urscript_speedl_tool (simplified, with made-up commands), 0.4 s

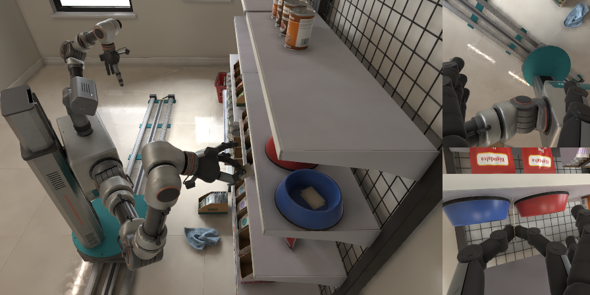R 55 551 523, 83 46 32, -32 -7 94, 0, tips 0 -9 144, 23 77 145, 0 4 145, -23 78 146. L -538 684 1302, 0 100 0, 53 0 -85, 126, tips 0 76 145, 23 -74 147, 0 -74 147, -23 -74 147. Base. Camera 1633, 0 67 74, 100 -1 0

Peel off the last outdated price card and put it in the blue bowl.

right: speedl(in_tool([-0.128, -0.116, 0.092, 0.11, 0.12, -0.05]), a=5)
right: rq_move(255)
right: set_thumb([0.000, 0.000, 0.000])
right: set_index([0.000, 0.000, 0.000])
right: set_middle([0.000, 0.000, 0.000])
right: set_ring([0.000, 0.000, 0.000])
left: speedl(in_tool([0.000, 0.000, 0.000, 0.00, 0.00, 0.00]), a=5)
left: rq_move(0)
left: set_thumb([0.000, 0.000, 0.000])
left: set_index([0.000, 0.000, 0.000])
left: set_middle([0.000, 0.000, 0.000])
left: set_ring([0.000, 0.000, 0.000])
set_base([0.000, 0.000, 0.000])
